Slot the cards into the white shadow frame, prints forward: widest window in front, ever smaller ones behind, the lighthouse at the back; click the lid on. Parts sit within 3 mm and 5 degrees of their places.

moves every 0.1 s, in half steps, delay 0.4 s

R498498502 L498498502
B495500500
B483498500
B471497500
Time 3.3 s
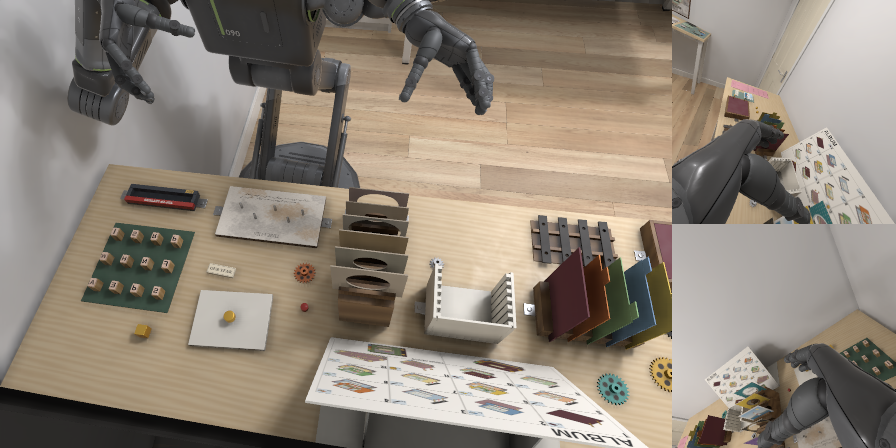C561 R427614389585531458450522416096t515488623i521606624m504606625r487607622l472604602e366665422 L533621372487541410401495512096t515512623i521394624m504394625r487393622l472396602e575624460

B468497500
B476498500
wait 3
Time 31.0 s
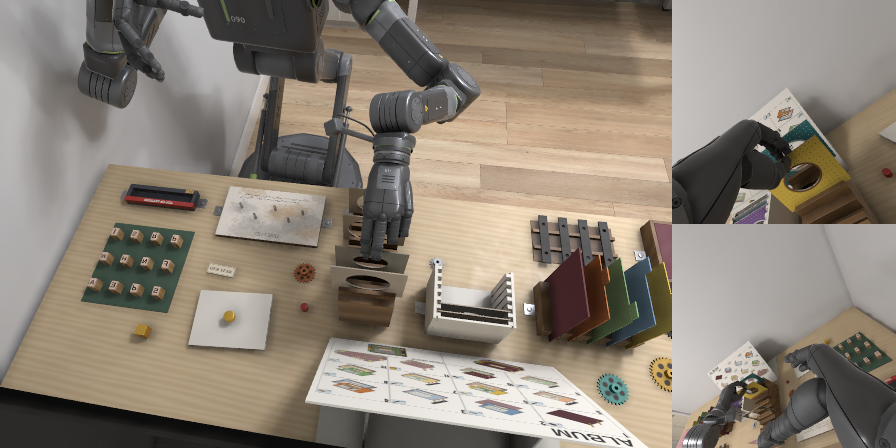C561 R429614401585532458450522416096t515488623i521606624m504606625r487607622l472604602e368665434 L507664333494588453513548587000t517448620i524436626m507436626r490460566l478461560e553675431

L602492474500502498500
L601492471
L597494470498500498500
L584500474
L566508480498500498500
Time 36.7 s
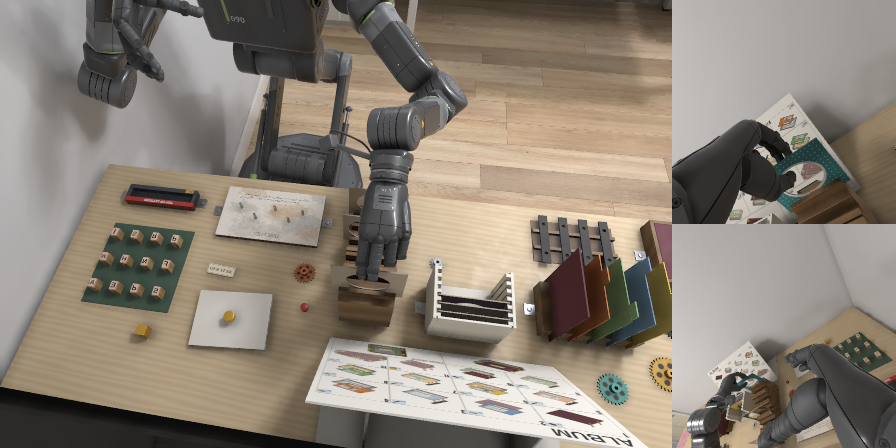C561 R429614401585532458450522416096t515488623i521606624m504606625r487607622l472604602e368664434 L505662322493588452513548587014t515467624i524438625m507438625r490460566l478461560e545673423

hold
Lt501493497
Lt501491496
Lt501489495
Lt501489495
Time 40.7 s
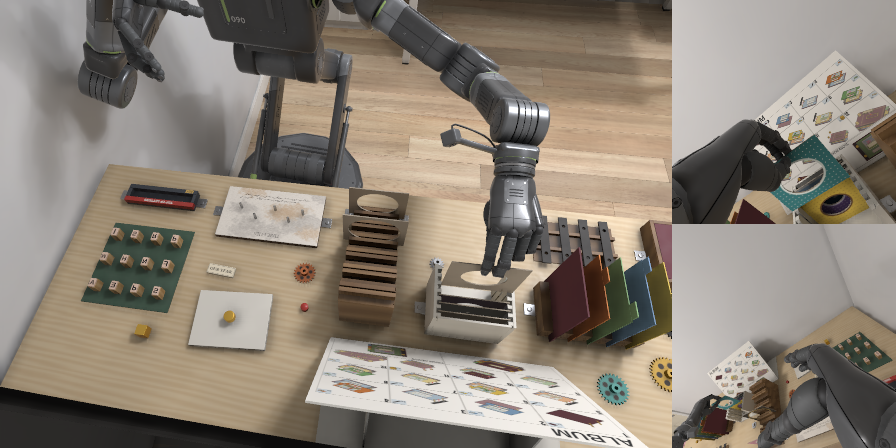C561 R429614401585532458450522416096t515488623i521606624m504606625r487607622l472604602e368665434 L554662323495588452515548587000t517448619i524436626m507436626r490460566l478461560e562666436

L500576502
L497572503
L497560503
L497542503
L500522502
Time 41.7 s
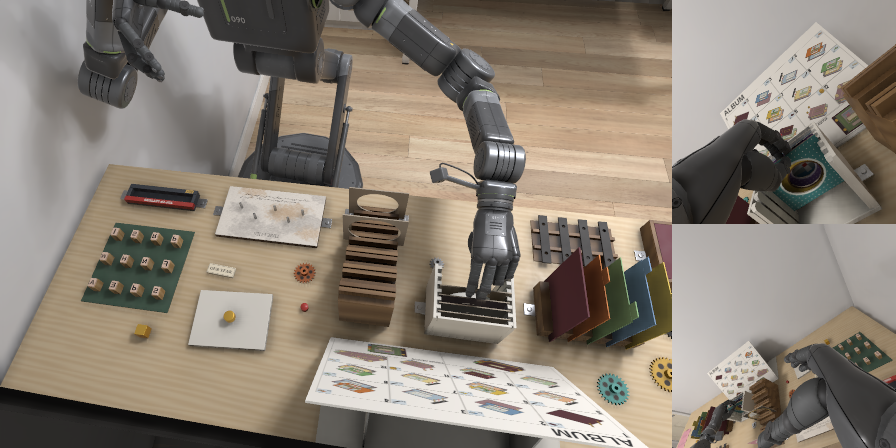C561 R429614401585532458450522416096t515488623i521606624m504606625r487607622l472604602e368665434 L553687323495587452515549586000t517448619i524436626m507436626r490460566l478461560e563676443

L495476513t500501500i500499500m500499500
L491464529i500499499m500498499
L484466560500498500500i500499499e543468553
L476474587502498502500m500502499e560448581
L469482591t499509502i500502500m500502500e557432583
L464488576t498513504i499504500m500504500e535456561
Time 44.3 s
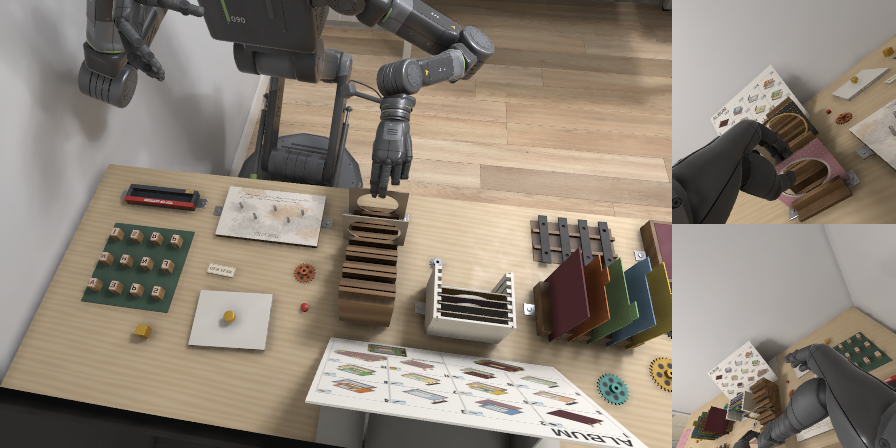C561 R429614401585531458450522416096t515488623i521606624m504606625r487607622l472604602e368665434 L513689378494590456513544589014t515467624i524439626m507439626r490460566l478461560e571685473

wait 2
Lt501492499
Lt501490498
Lt501490498
Lt502490497
Lt502491497
hold
Lt501493498
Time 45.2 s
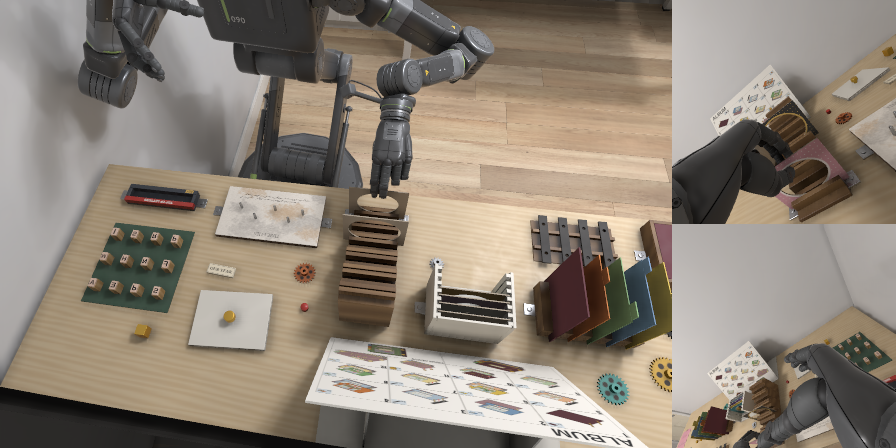C561 R429614401585532458450522416096t515488623i521606624m504606625r487607622l472604602e368665434 L513689378494590457513544589006t516460623i524439626m506439626r490460566l478461560e571685473

Lt500492497
hold
Lt500492496
L498498500t500492497
Li500502499
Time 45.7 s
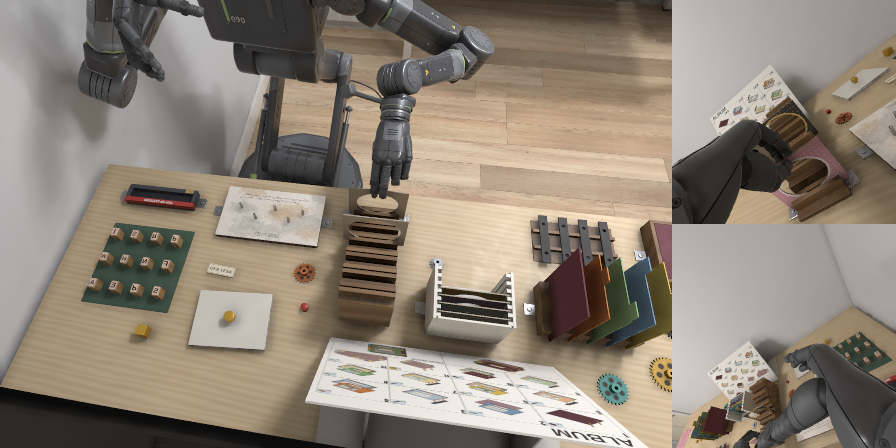C561 R429614401585532458450522416096t515488623i521606624m504606625r487607622l472604602e368665434 L513689378494590457513544589000t518451621i524438626m506438626r490460566l478461560e571685473

hold
L500486502
L502462502
L517440496
L544426485
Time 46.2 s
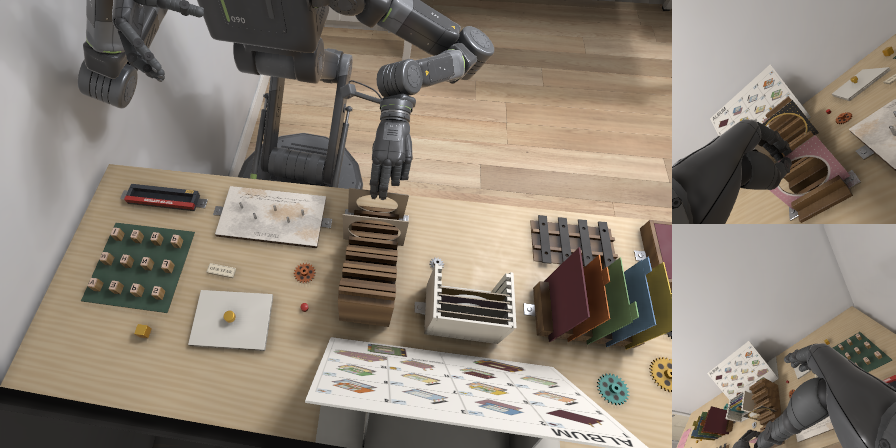C561 R429614401585531458450522416096t515488623i521606624m504606625r487607622l472604602e368665434 L513689377494590457513544589000t517448620i524436626m506436627r490460566l478461560e571685473

L570426473
L583432461498500500500
L583444451
L581450440497500497500
L575454429
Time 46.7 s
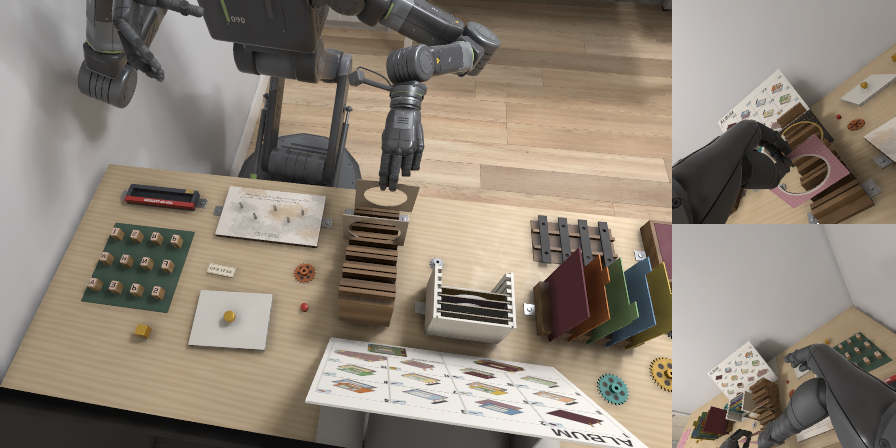C561 R429614401585531458450522416096t515488623i521606624m504606625r487607622l472604602e368665434 L519678375494590457513544589000t517448620i524436626m506436627r490460566l478461560e573680471

L569460421496500499500
L562466414496500499500
L556472406
L549478402e499318467
L540484402e474316451
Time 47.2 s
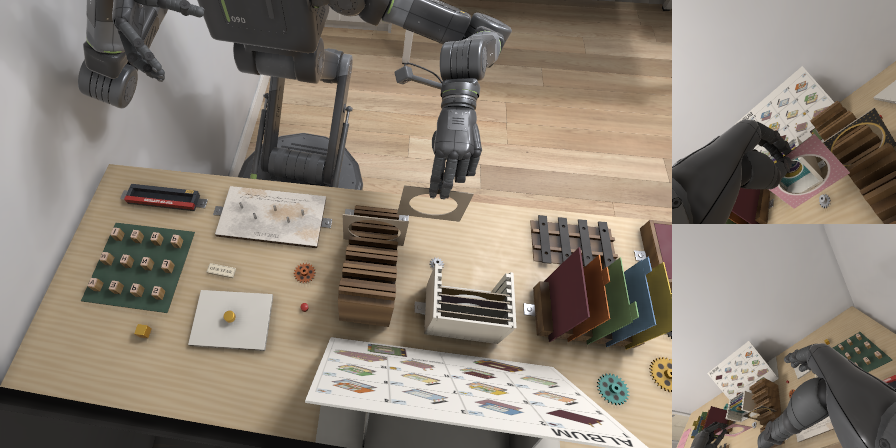C561 R429614401585531458450522416096t515488623i521606624m504606625r487607622l472604602e368665434 L540665361494589455514545588000t517448620i524436626m506436627r490460566l478461560e575670467

L524492409497500497500
L514502421
L506510446
L502508474
hold
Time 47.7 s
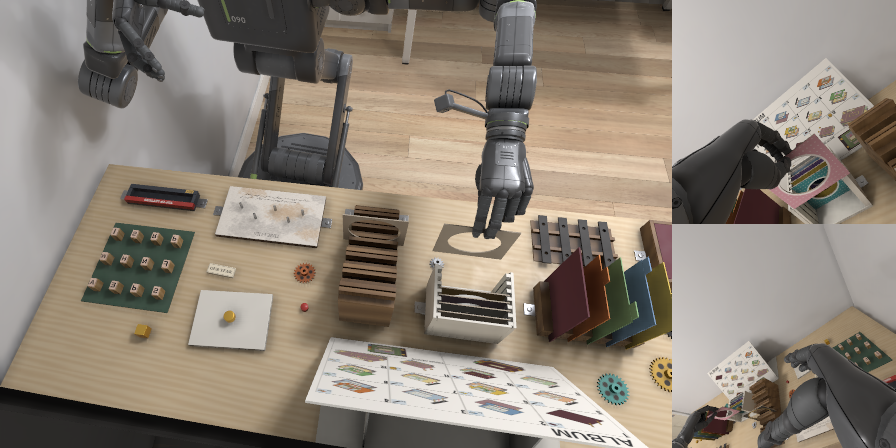C561 R429614401585531458450522416096t515488623i521606624m504606625r487607622l472604602e368665434 L553659337495589454514546588000t517448620i524436626m506436627r490460566l478461560e576634458

hold
hold
hold
hold
L497498503
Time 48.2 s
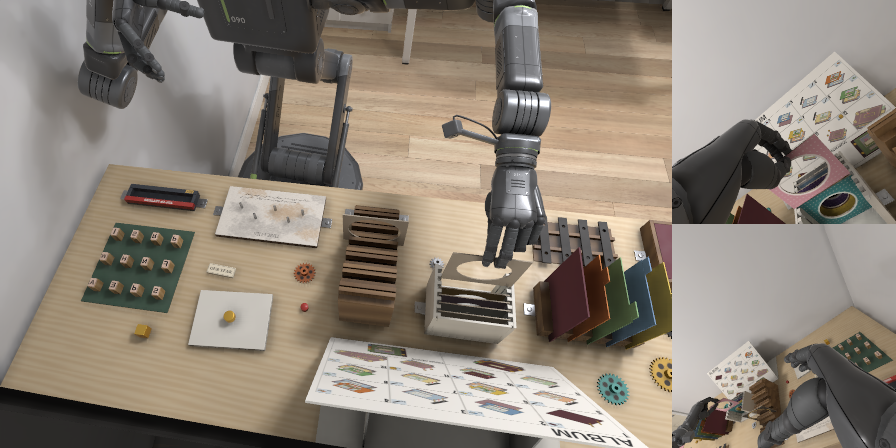C561 R429614401585532458450522416096t515488623i521606624m504606625r487607622l472604602e368665434 L554660327495588453515547587000t517448620i524436626m506436627r490460566l478461560e569625448

hold
hold
hold
L497502503
L497506503500500498500
L499508504503500497500
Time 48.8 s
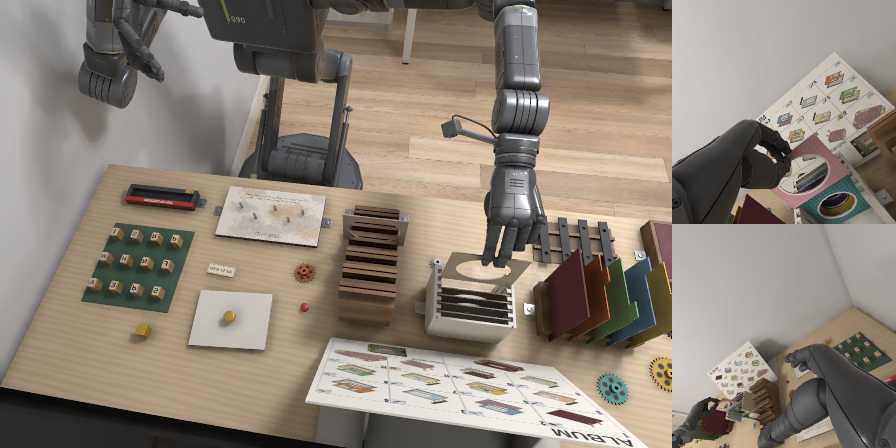C561 R429614401585532458450522416096t515488623i521606624m504606625r487607622l472604602e368665434 L554660327495588453515547587000t517448620i524436626m506436627r490460566l478461560e569625448

L499510504503502497500
L499522504
L499538504500500498500
L497556503
L497568503
L497576503
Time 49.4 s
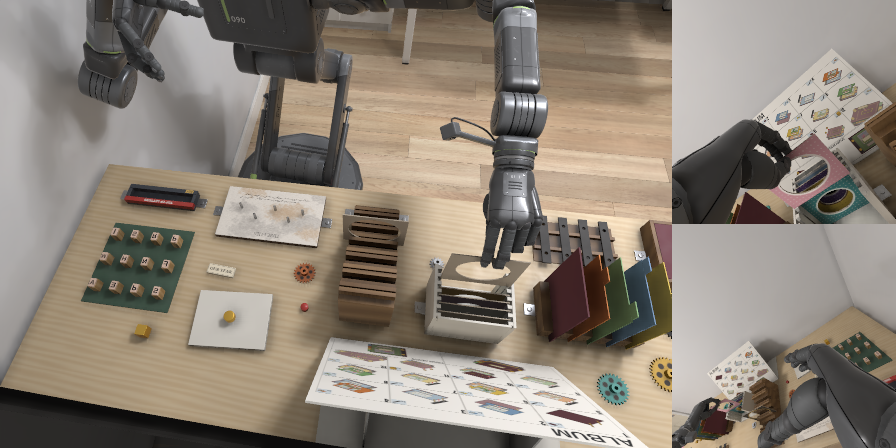C561 R429614401585532458450522416096t515488623i521606624m504606625r487607622l472604602e368665434 L554663327496589454516545588000t517448620i524436626m506436627r490460566l478461560e569625448

L499572504
L499560504
L497542503
L497522503
hold
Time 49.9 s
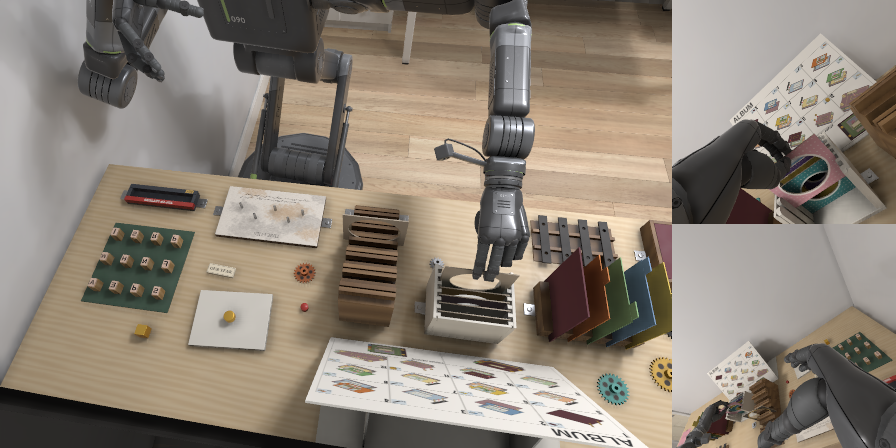C561 R429614401585532458450522416096t515488623i521606624m504606625r487607622l472604602e368665434 L554677327497589455516545588000t517448620i524436626m506436627r490460566l478461560e569629446

hold
hold
hold
hold
L497494503
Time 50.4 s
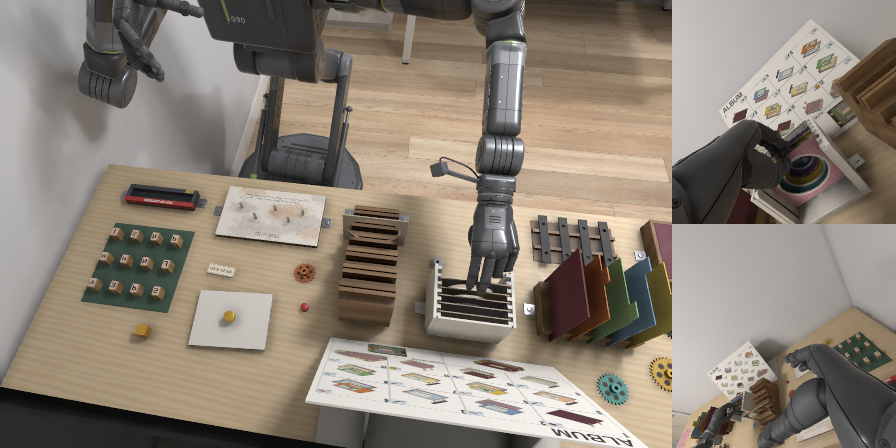C561 R429614401585532458450522416096t515488623i521606624m504606625r487607622l472604602e368665434 L554688327497589455516545588000t517447620i524436626m506436627r490460566l478461560e568631444

hold
L497494503
hold
hold
L498494502t499501500i500502500m500501500
L495490503t499500500i500501500m500501500
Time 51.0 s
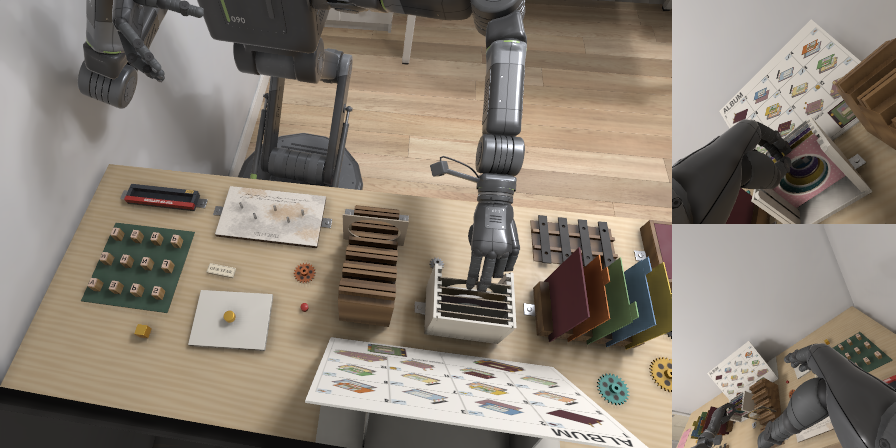C561 R429614401585532458450522416096t515488623i521606624m504606625r487607622l472604602e368665434 L554687327497589455516545588000t517447620i524436626m506436627r490460566l478461560e568631444

L488472510t500501500i500499500m500499500
L478454518t500501500i500498500m500498500
L470452524t500502500i500497500m500497500
L461468528502500502500t500506501i500498500e456400494
L464476531t499512502i500502499m500502499e434388483
L471478530t499513503i499505499m500505499e435402489
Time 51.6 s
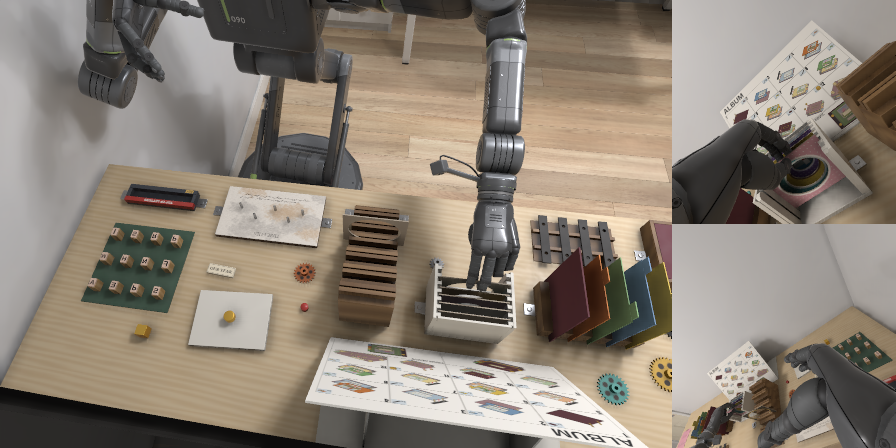C561 R429614401585532458450522416096t515488623i521606624m504606625r487607622l472604602e368665434 L554686328497589455516545588000t517449621i524435626m506435627r490460566l478461560e568630444

L468476532500498500500t499511503m500505499e444424496
L447470545500498502500t499507502i500503500e437422506
L427460560499498504500i500502500e434416520
L414456565t500502500e438422529
L408464563502500502500e446438529
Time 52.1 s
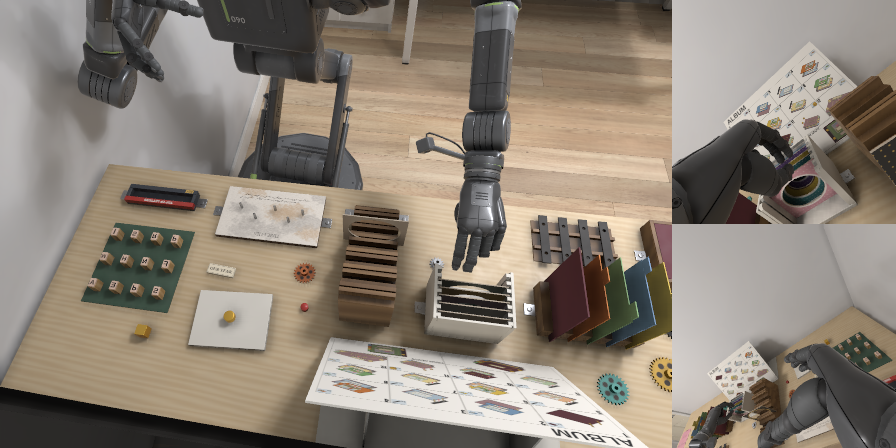C561 R428614401585531458450522416096t515488623i521606624m504606625r487607622l472604602e368665434 L546677333496589455516545588010t516460622i524435626m506435626r490460566l478461560e557606443

L407486557502500502500t500501500e459458519
L413510548501500504500e480484508
L440534530e505510489
L472548514e514524476
L492540508e513522478
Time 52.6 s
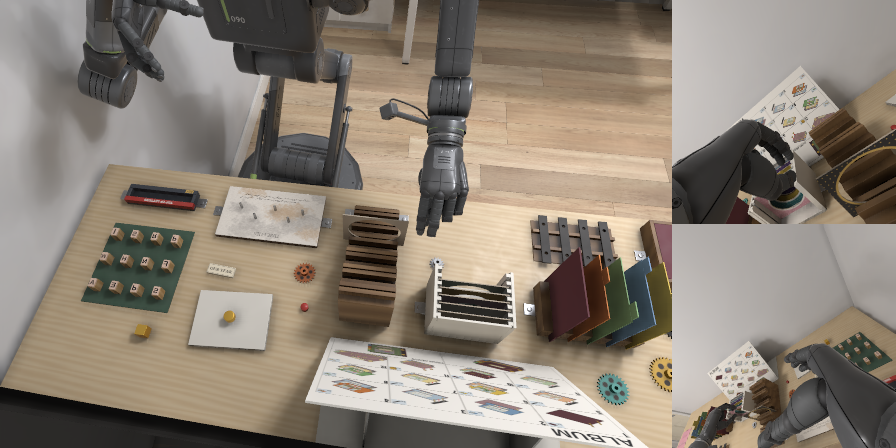C561 R428614401585531458450522416096t515488623i521606624m504606625r487607622l472604602e368665434 L529669347495589454514546588014t515467624i524439625m506438626r490460566l478461560e541586448

L499526512e508514490
L498506510500500500500e506504499
L498500508
hold
hold
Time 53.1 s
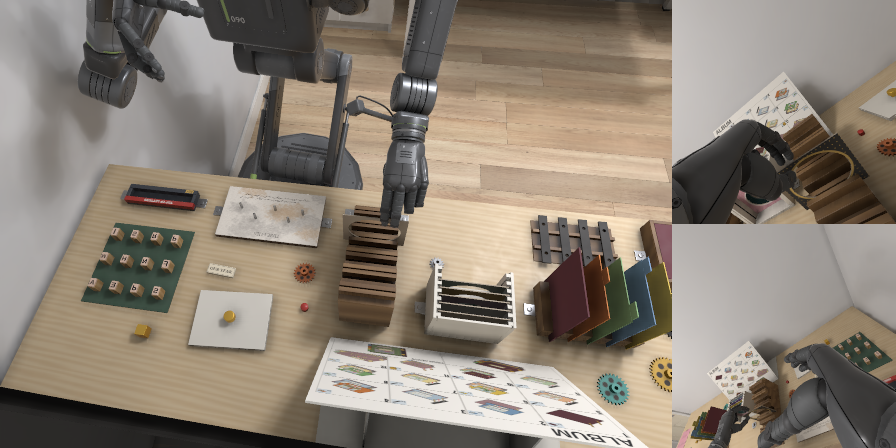C561 R429614400585532458450522416096t515488623i521606624m504606625r487607622l472604602e368665434 L517677353493589455513546588014t515467624i524439625m506438626r490460566l478461560e539587446

hold
hold
hold
L500498502
hold
hold
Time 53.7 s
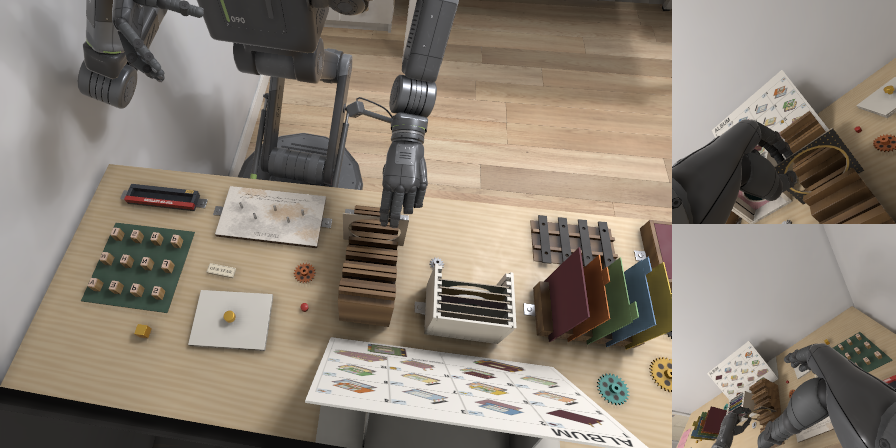C561 R429614401585532458450522416096t515488623i521606624m504606625r487607622l472604602e368665434 L517678354493589455513546588014t515467624i524439626m506438626r490460566l478461560e540588445

hold
Lt501490498
hold
Lt501490498
Lt501491498
Lt502491498
hold
Lt501493497
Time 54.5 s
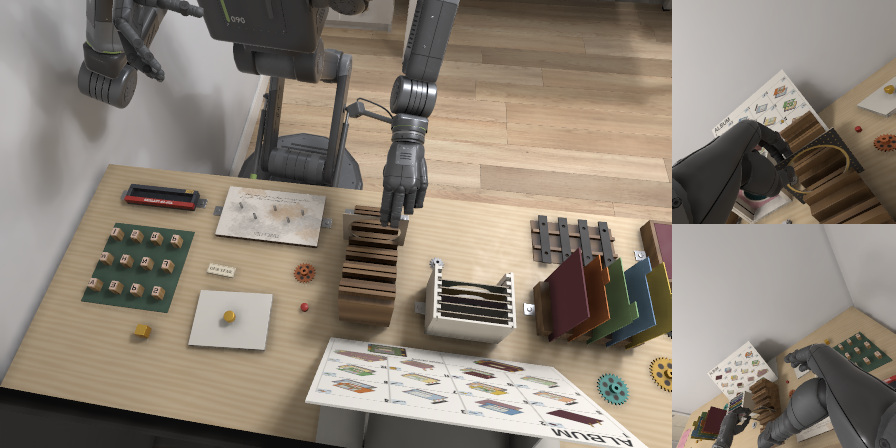C561 R429614401585532458450522416096t515488623i521606624m504606625r487607622l472604602e368665434 L517678354493589455513546588006t516459623i524439626m506438626r490460566l478461560e540588445

Lt501491496
Lt501489494
hold
hold
L504474501t500494497
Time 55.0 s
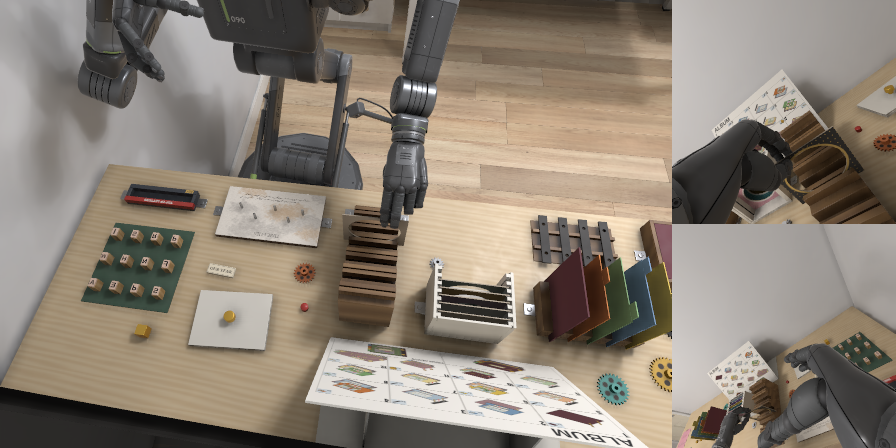C561 R429614401585532458450522416096t515488623i521606624m504606625r487607622l472604602e368665434 L517678354493589455513546588000t517451621i524437626m506437626r490460566l478461560e540588445

L516452500
L549442493
L580448483
L603454472498500498500
L604460464
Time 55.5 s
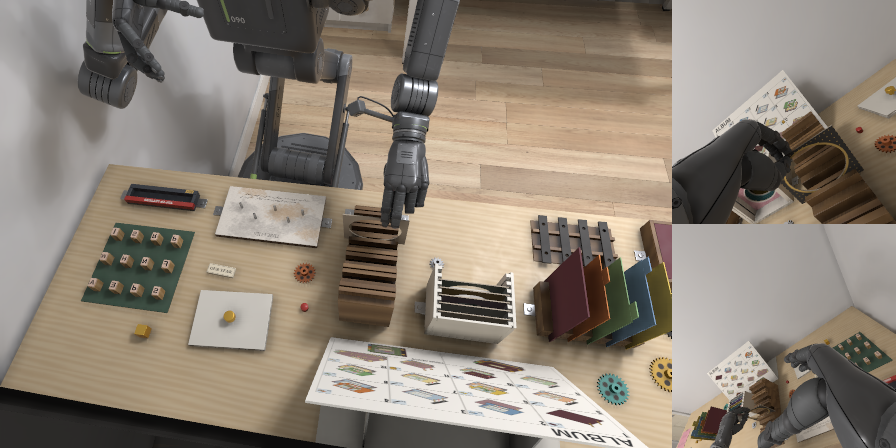C561 R429614400585532458450522416096t515488623i521606624m504606625r487607622l472604602e368665434 L517675354493589455513546588000t518447619i524436626m506436626r490460566l478461560e540587446

L604462458498500498500
L599464451498502498500
L593468443497502497500
L584476437
L565490441
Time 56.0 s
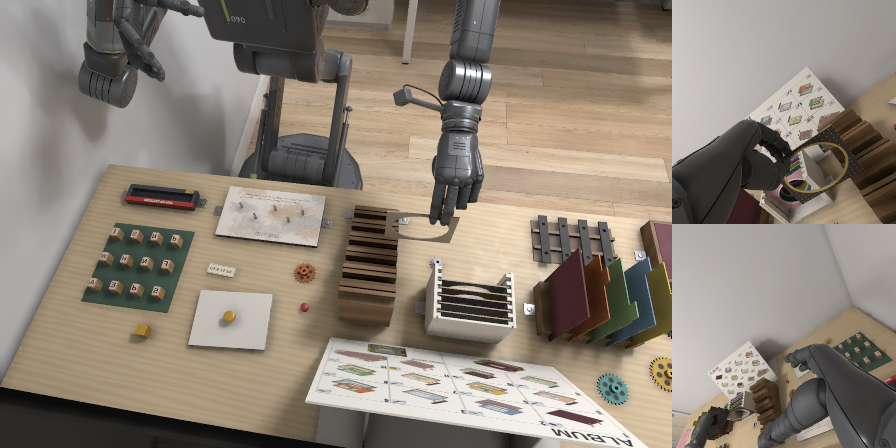C561 R429614401585532458450522416096t515488623i521606624m504606625r487607622l472604602e368665434 L539664347494589454513546588000t517447619i524436626m506436626r490460566l478461560e555593457

L542502452
L519504471
hold
hold
hold
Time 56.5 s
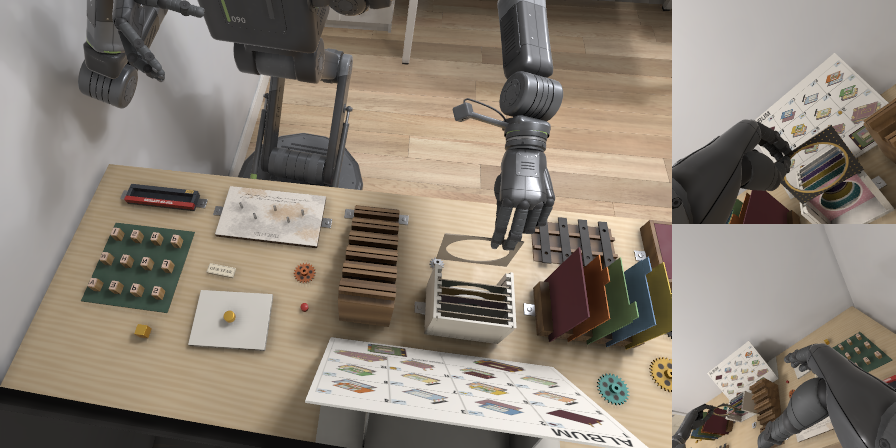C561 R429614401585532458450522416096t515488623i521606624m504606625r487607622l472604602e368665434 L560659333494589454515547587000t517447619i524436626m506436626r490460566l478461560e568615454

hold
L499506504498498502500
L499518504497498505500
L499532504
L499542504
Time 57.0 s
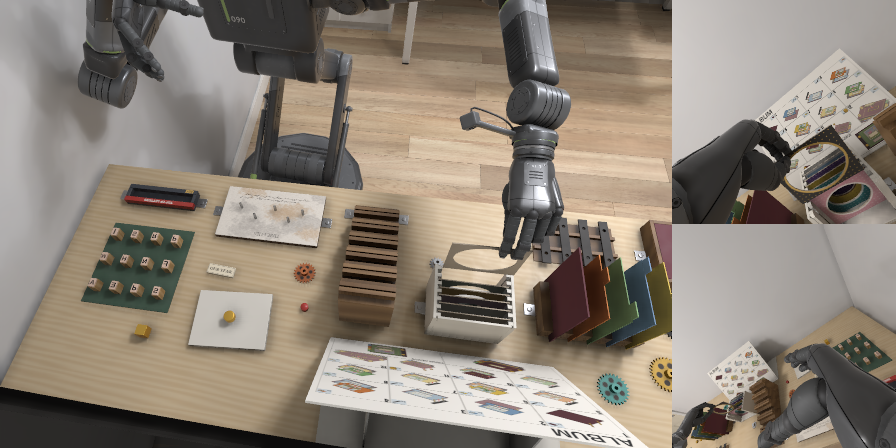C561 R429614401585531458450522416096t515488623i521606624m504606625r487607622l472604602e368665434 L561660330495588453515547587000t517447619i524436626m506436626r490460566l478461560e568619450

L499556504
L497568503
L497576503
L500574502
L500558502
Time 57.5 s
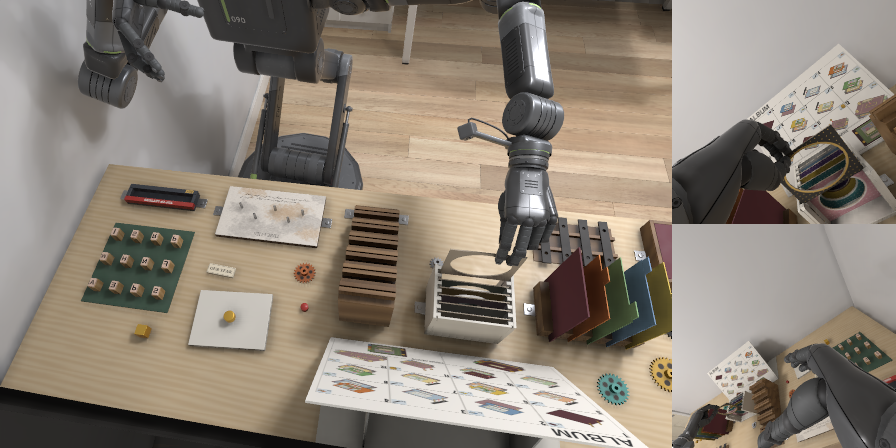C561 R429614401585532458450522416096t515488623i521606624m504606625r487607622l472604602e368665434 L562667330493587452513549586000t517447619i524436626m506436626r490460566l478461560e570623451

L499542504
L499520504
hold
hold
hold
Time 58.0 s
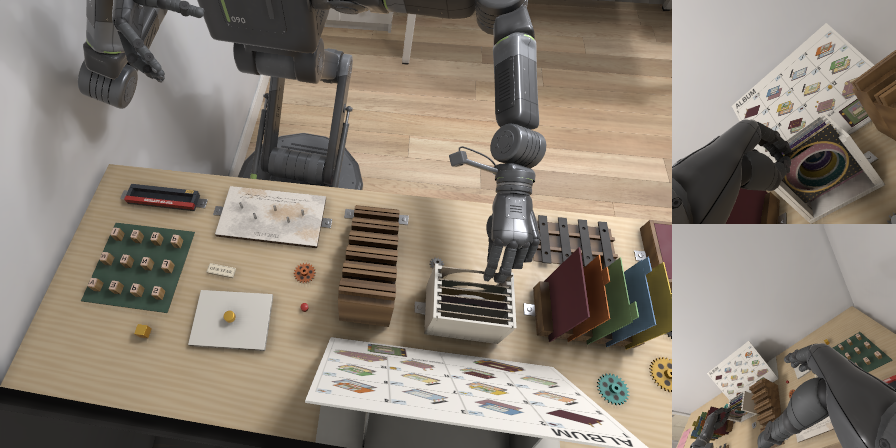C561 R429614401585532458450522416096t515488623i521606624m504606625r487607622l472604602e368665434 L562685330493588452513548587000t517447619i524436626m506436626r490460566l478461560e571633449

Lt499501501i500502500m500501500
L498492502t500501500i500501500m500501500
L498480502i500499500m500499500
L498466502t500501500i500498500m500498500
L497450503t500501500i500497500m500497500
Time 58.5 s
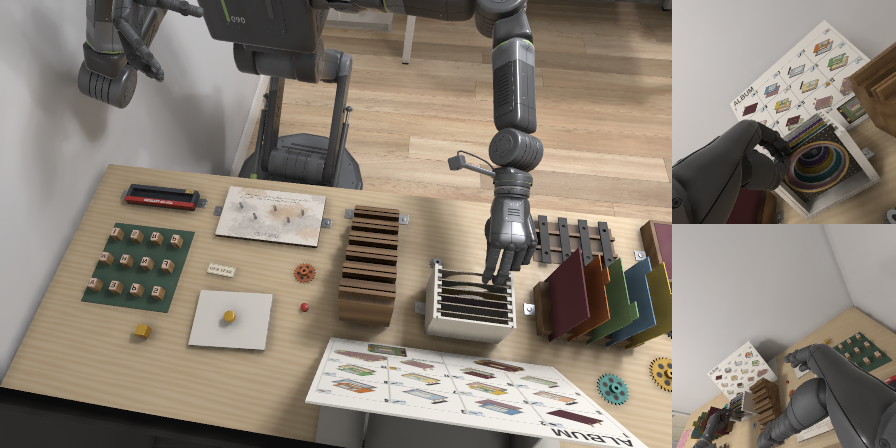C561 R428614401585531458450522416096t515488623i521606624m504606625r487607622l472604602e368665434 L562687330493587452513549586000t518447619i524436626m506436627r490460566l478461560e572636449

L497442503t500503500i500497500m500497500e495466503
L497456503t499515503i499495499m500495499
L497478503t498519504i499498499m500498499
Lt498517504i500501499m500501499
Lt499511502
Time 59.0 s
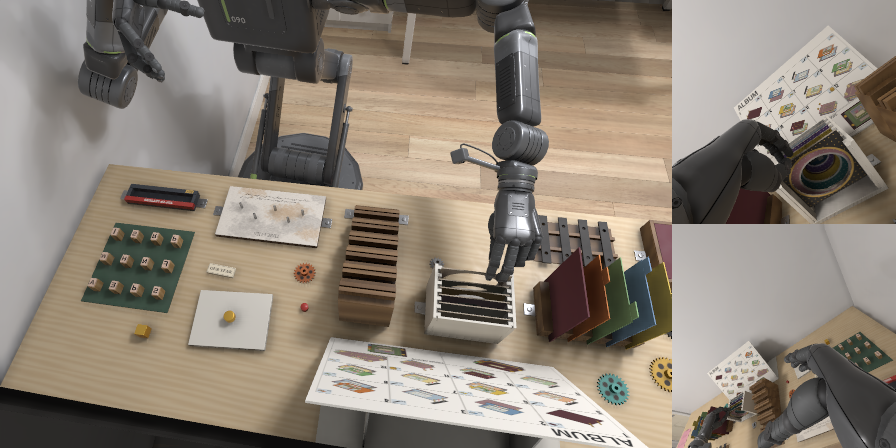C561 R429614401585532458450522416096t515488623i521606624m504606625r487607622l472604602e368665434 L562681330493587452513549586002t518449619i524433626m506433627r490460566l478461560e571633449

Lt499506501i500502500
Lt500504501
L496494507500502500500
L495492513
L496490520502504500500
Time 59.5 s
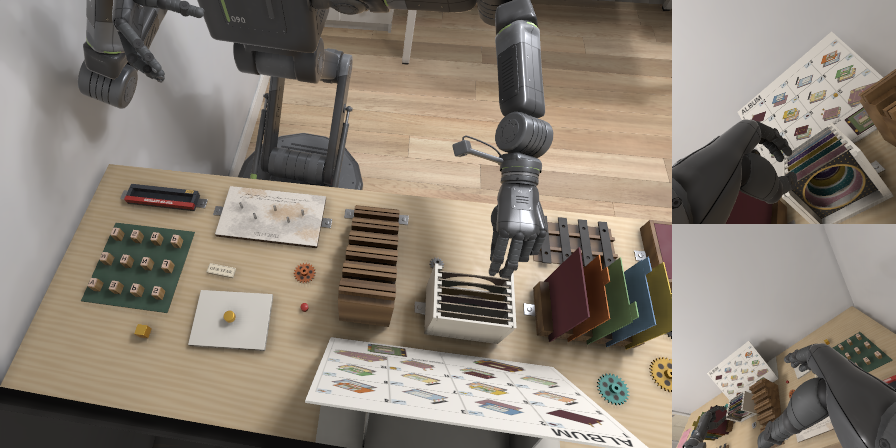C561 R429614401585532458450522416096t515488623i521606624m504606625r487607622l472604602e368665434 L562677330493587452513548587024t515470624i524432625m506432626r490460566l478461560e571629449

L494488525504506501500e514516522
L493490531504508499500e517524526
L490490535507508497500e517526526
L487490538507510497500
L485490538507508497500
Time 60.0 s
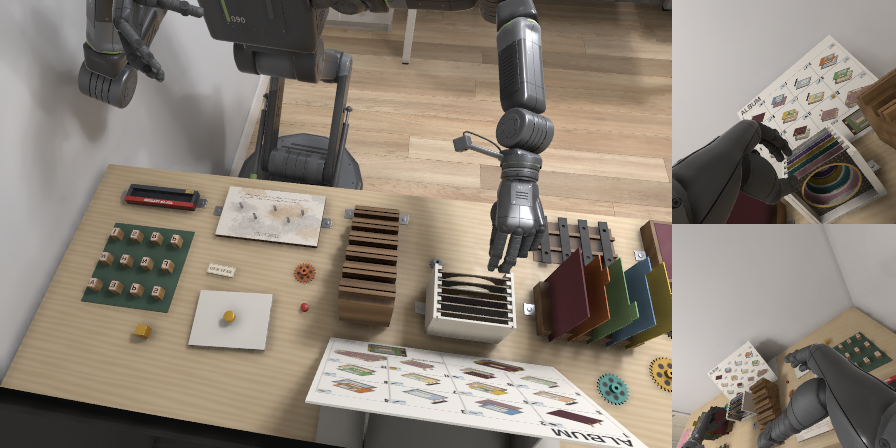C561 R429614401585531458450522416096t515488623i521606624m504606625r487607622l472604602e368665434 L561676332492588453515548587026t515473625i524432625m506432626r490460566l478461560e572629451

L481494537507508495500e514538528
L478492532508506494500e512546521
L477494528506504493500e507550516
L477488521504502493500e505546507
L476486515502500490500e502542502
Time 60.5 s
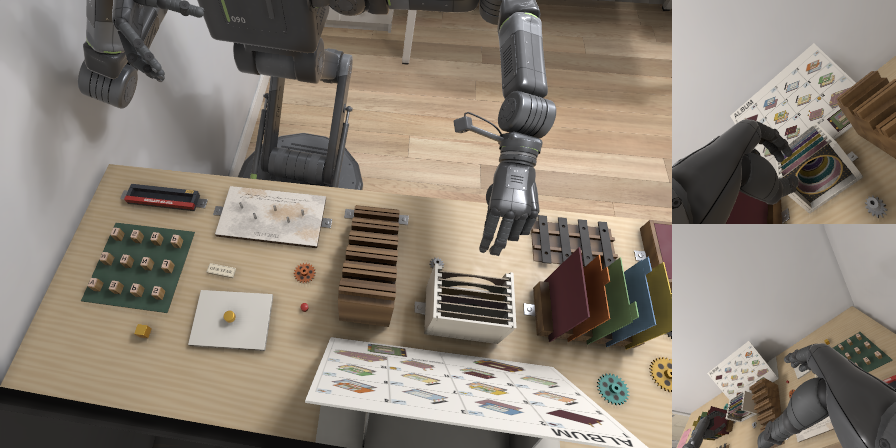C561 R429614401585532458450522416096t515488623i521606624m504606625r487607622l472604602e368665434 L559674341490590458522543588026t515473625i524432625m506432626r490460566l478461560e576635458

Re502500498 L477484511502498490500e499542496
L478478505498496491500e496536489
L477472501495496493500e494536488
L482478500497496493500e494530488
L484478498497496493500e494522488
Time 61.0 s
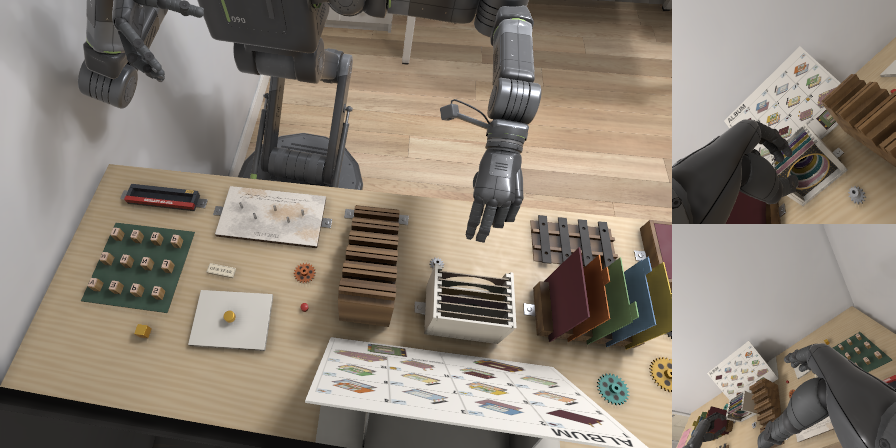C561 R429614401585532458450522416096t515488623i521606624m504606625r487607622l472604602e368665434 L554673346496592462526538589026t515473625i524432625m506432626r490460566l478461560e577646461

L488482499497496495500
L492486500
hold
hold
hold
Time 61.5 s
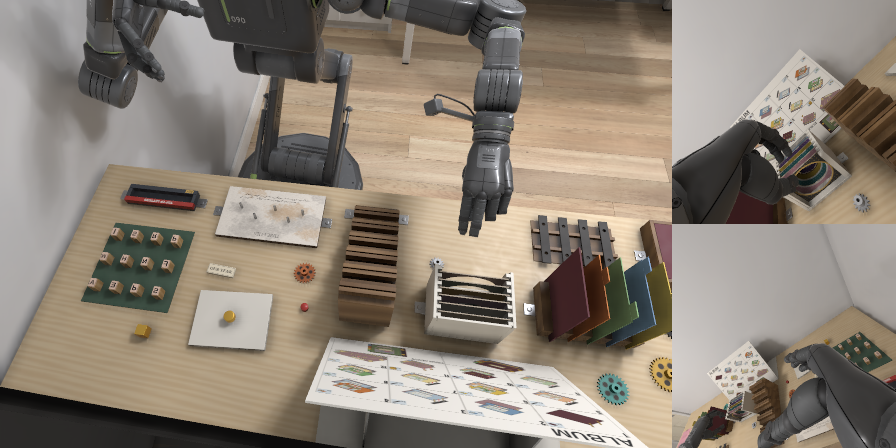C561 R429614401585532458450522416096t515488623i521606624m504606625r487607622l472604602e368665434 L550668345503592460525538589026t515473625i524432625m506432626r490460566l478461560e576653458

L471490493500500498500t500505500i500496500m500496500
L438482486t500507500i500493500m500493500
L407478477501502496500m500494500
L394480472501502494500
L382484469504502493500
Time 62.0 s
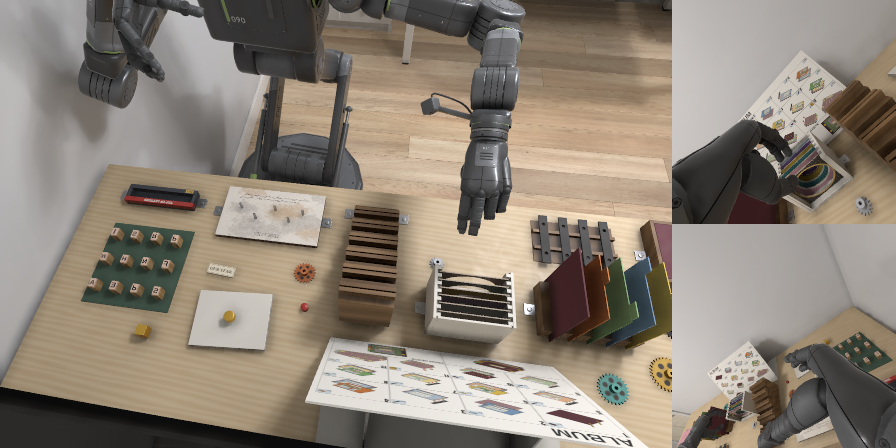C561 R429614401585532458450522416096t515488623i521606624m504606625r487607622l472604602e368665434 L549667345503591460525538589027t515474625i524432625m506432626r490460566l478461560e576654458

L379488471504502493500
L381494471502502492500
L383500472501502494500
L385508472504502493500
L385512472504504493500
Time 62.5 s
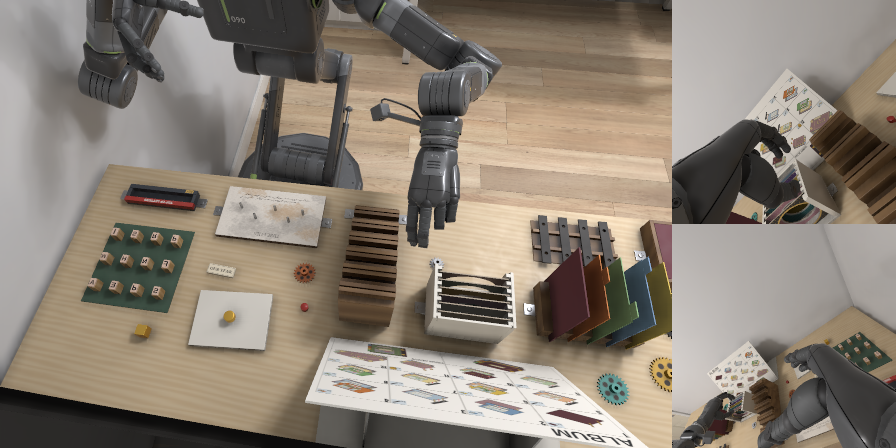C561 R428614401585532458450522416096t515488623i521606624m504606625r487607622l472604602e368665434 L525663339507592462528535589040t515480625i524426625m506425626r490460566l478461560e564667439

L383516472504504493500
L383522472502504492500
L387528475502502492500
L389532475504502493500
L389536473504502493500
